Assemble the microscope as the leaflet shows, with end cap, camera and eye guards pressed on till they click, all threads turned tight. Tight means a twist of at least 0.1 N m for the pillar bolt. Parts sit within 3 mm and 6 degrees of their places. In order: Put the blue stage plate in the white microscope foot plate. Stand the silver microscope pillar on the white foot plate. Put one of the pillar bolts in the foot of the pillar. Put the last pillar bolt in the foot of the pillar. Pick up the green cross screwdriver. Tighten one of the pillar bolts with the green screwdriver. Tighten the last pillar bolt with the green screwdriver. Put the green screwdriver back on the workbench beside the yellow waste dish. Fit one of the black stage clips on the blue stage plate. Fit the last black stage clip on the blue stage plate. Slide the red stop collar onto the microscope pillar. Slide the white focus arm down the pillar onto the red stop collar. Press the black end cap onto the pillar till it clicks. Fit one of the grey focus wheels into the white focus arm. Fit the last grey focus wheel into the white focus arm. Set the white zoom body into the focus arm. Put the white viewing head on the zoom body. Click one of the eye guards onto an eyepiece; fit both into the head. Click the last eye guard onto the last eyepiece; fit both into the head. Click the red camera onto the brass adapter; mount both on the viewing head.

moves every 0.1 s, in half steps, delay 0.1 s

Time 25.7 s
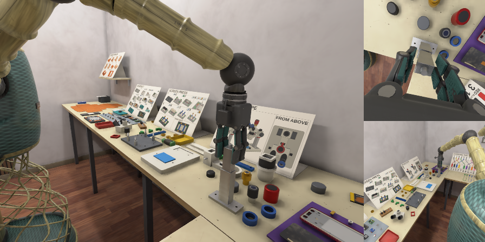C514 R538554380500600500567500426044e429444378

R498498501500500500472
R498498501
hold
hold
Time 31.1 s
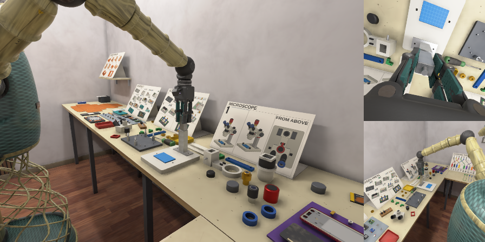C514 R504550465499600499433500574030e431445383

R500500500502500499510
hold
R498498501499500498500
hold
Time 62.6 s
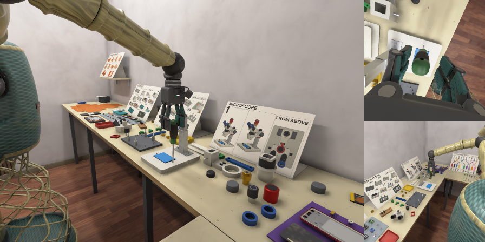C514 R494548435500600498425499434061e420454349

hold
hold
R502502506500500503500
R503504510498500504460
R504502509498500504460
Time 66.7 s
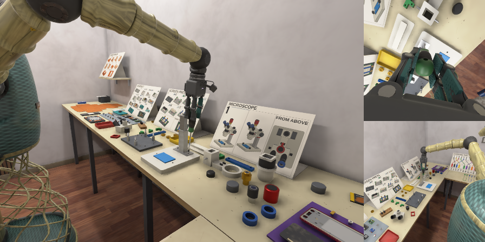C514 R514542454492599509435502424031e432456370

R498510501490612510500e495470526
R500510500490612510500e493466530
R500510500488614511500e492464536
R497510500488614511500e490462540
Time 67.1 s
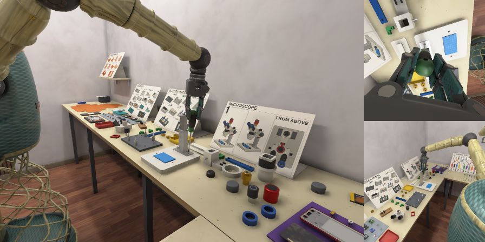C514 R515542454492599509400493495031e431449375

R497510500488616511500e488460544
R497510500488616511500e489462548
R498510501490618513500e488462551
R498510501490620513500e487462557
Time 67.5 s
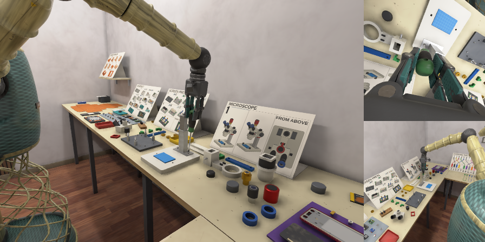C514 R515542454492599508432489572031e428441384

R497510502488618511500e487464560
R496510501488618511500
R497510500490618513500
R498510501490618513500
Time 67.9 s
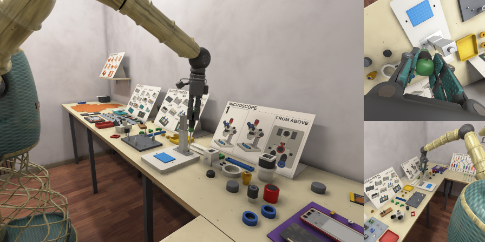C514 R514542454492599509514492599031e425432395

R498508501488618511500e484472576
R498508501488618511500e484476576
R497508500488618511500e485482581
R497506500491602512500
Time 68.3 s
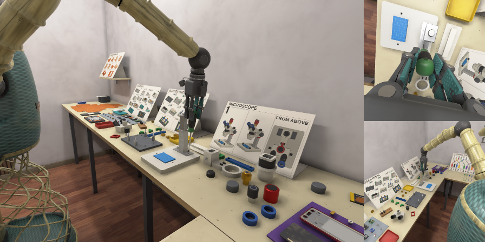C514 R514542454493599510585501553031e421426410

R497504500493554508500
R497498500498510504500
R499494498500496503500
R499490498501484502500
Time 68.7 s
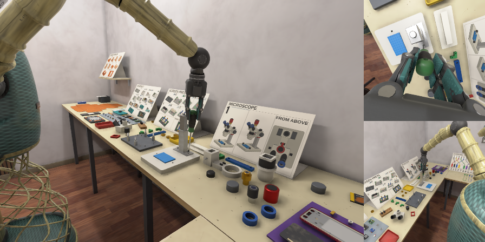C514 R514542454493599509599506511031e419423419

R497488500503442498500
R498492501507402492500
R499498498508388491500e520522426
R502500499510386490500
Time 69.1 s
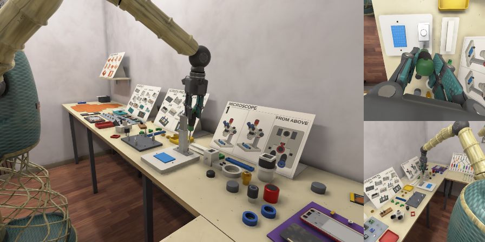C514 R514541454492599508587503549031e420425412

R500500500510384490500
R498498501510384490500e519534431
R498498501510384490500
R500500500510386490500
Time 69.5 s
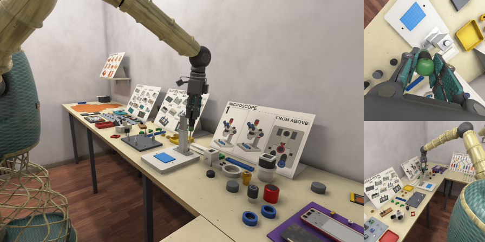C514 R514541454491599508519494598031e424431397

R500500500510384490500e518540444
R498500501510384490500
R498498501510386490500e514542452
R498500501510386490500
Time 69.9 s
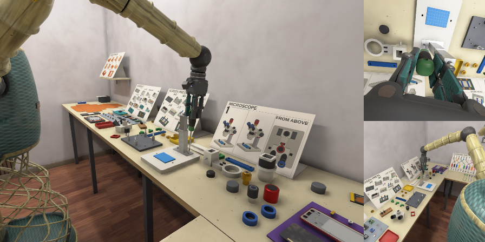C514 R514541454492599508437488577031e428439385

R500498500509386488500
R498500501507388490500e514540465
R498500501508390491500
R500500500508390491500
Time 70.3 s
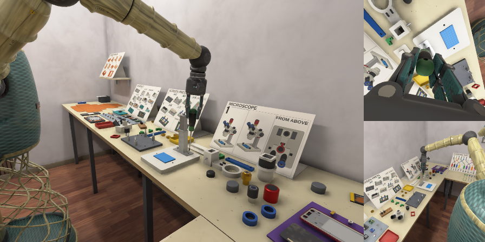C514 R514541454492599507400492503031e430447376

R500498500510390490500
R497498502510390490500e510538473
R497498502508392491500
R498500501508394491500
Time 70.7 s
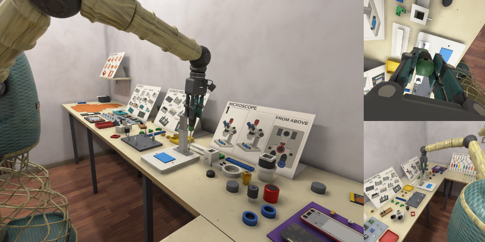C514 R514541454492599508430500428031e432455370

R500500500508396491500e509532481
R498498501508396491500
R498498501507422492500
R498500501503462498500
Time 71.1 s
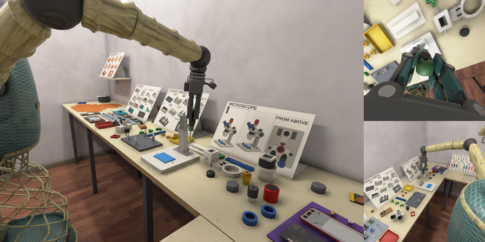C514 R514541454492599508502508400031e434462367

R498498501502486499500
R500498503
hold
hold
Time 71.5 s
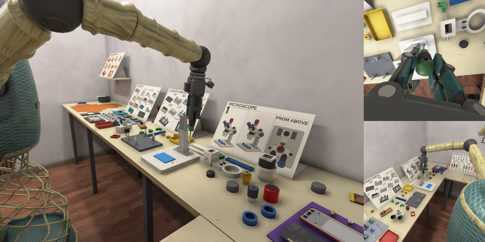C514 R514541454493599509520510403031e434463366

R502500499
R502502496
R500504497
R500502500
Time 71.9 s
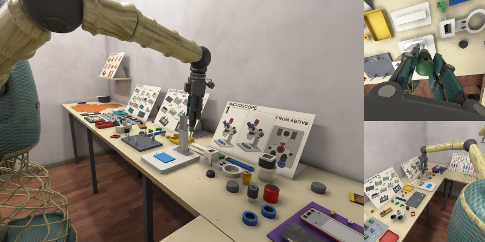C514 R515542453493599509520510403031e434463366

R498502501
R498506501
R498508501
R498508501498508501500
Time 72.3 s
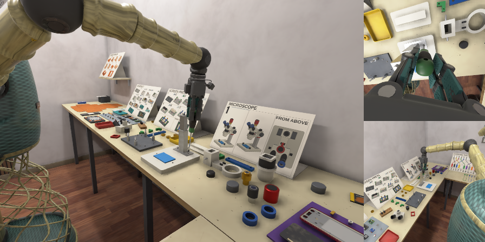C514 R515542453493599509520510403031e434463366

R498508504495544504500e502494509
R496508505489580506500e497482517
R496506505489598508500e497474522
R497508502490606510500
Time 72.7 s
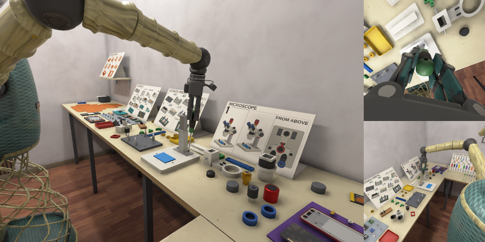C514 R515542454493600507480505402031e434461368

R498508501492608509500
R500508500491612512500e495476521
R500508500491612512500e497476522
R500508500490612510500e493470525
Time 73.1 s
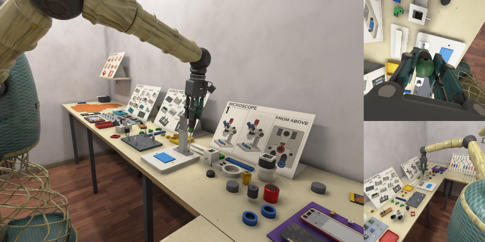C514 R515543454491599507415496447031e433455372

R498508501490612510500e492470526
R498508501490614510500
R497508500490614510500
R497508500490612510500
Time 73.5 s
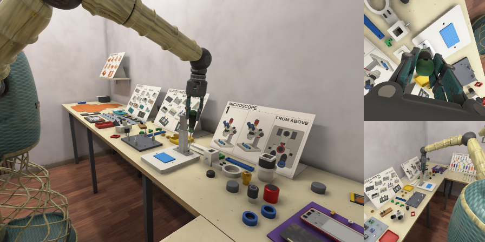C514 R515543454491599508405489528031e431448378

R498508501490612510500e489464538
R498508501490616510500e489464543
R498508501490616510500e487462550
R497508500490618510500e484460556
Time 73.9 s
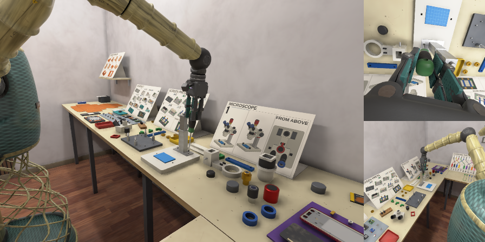C514 R515543454492599509458488590031e428439385

R498508501488618511500e485462564
R498508501488618511500e484464569
R498508501488620511500e483468575
R497508500488618511500
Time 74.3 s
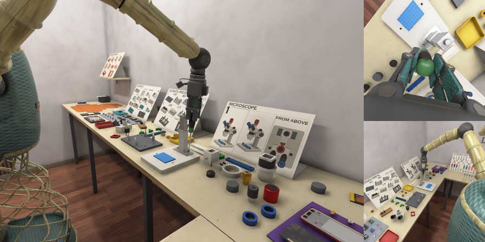C514 R514543454492599510543495590031e424431397

R497508500490618513500
R498508501490618513500
R498508501490606513500e488486578
R498504501492558509500
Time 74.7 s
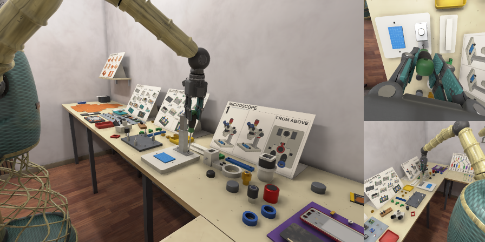C514 R514543454493599510597504525031e420425414

R497500500496512505500
R498494497500496503500
R497490500501486502500
R498488501503446498500
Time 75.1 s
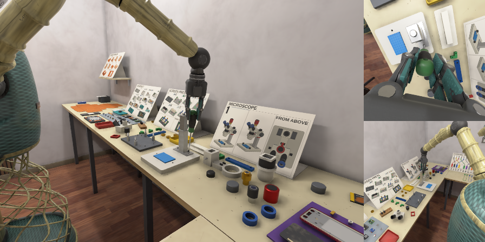C514 R514542454493599509599506512031e419423419

R500492500507406492500
R500498497508388491500e519522421
R499500498510386490500
R500500500510386490500
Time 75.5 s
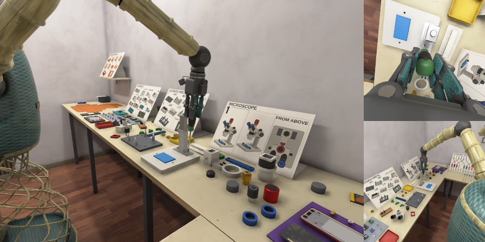C514 R514541454492599508568500573031e422426408

R500498503510386490500e519536431
R500498503510384490500
R500500500510384490500
R500500500510384490500e518542444
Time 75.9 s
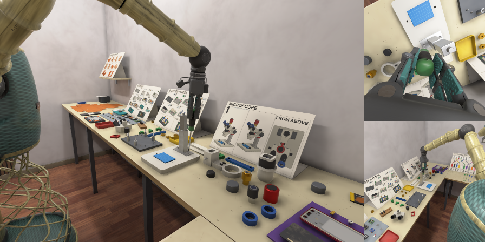C514 R514541454492599508489491599031e425433393

R498498501510386490500
R500498500510386490500
R498500501508386491500e516544458
R500500503508388491500
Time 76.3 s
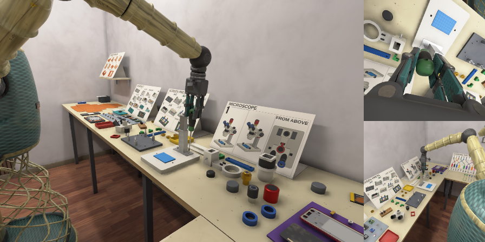C514 R515541454492599509417488555031e428442382

R498500501510390490500
R498498501510390490500e511538467
R498498501510390490500
R498500501508390491500
